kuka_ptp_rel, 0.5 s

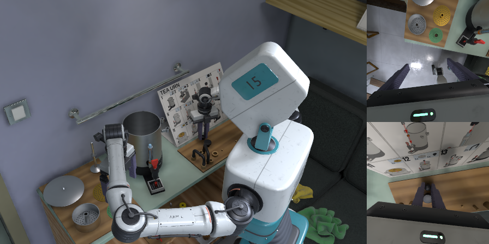R joints 77 61 -95 87 -96 73 -116, 476 -395 38, 0 0 -100, -60 -80 0, 20. L joints 104 46 -87 94 -79 102 -130, 478 240 291, 0 0 -100, 0 -100 0, 128. Torso joints 362. Base. Camera -160 923 1384, 37 -66 -65, -86 -51 1

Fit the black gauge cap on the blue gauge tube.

R: PTP_REL {A1 9.75, A2 -3.41, A3 2.63, A4 9.99, A5 3.25, A6 11.81, A7 12.43}
R: GRIP(9.7)
L: PTP_REL {A1 -0.21, A2 0.05, A3 -0.10, A4 0.10, A5 -0.15, A6 -0.24, A7 0.00}
SET_torso({t1 2.1})
